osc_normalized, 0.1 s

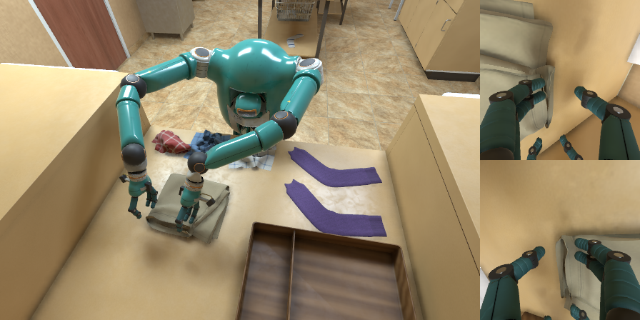R 670 -250 73, 33 -1 -94, -94 6 -33, 45, tips 0 -32 146, 12 30 146, -12 31 147. L 684 -81 79, 54 -17 -83, 84 -1 54, 45, tips 0 31 146, 12 -31 147, -12 -30 147. Base. Camera 991 252 878, -60 -22 -77, -28 96 -5

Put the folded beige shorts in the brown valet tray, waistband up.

[-0.015, 0.004, 0.046, 0.003, 0.010, -0.001, 0.28, 0.000, 0.000, 0.000, 0.000, 0.000, 0.000, 0.000, 0.000, 0.000, -0.017, 0.018, 0.036, 0.010, 0.013, 0.002, 0.28, 0.000, 0.000, 0.000, 0.000, 0.000, 0.000, 0.000, 0.000, 0.000, 0.000, 0.000, 0.000]
